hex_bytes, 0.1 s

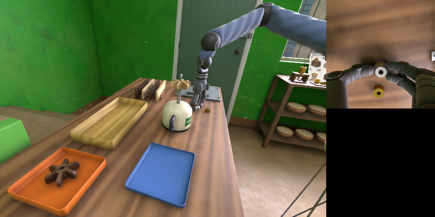R 213 390 805, 0 100 -1, 50 0 87, 29, tips 0 -28 158, 15 23 160, -15 24 160. Camera 394, 2 45 89, 100 -5 0

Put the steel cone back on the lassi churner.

7FD80A70D800800800E8C800800800800800800800800800
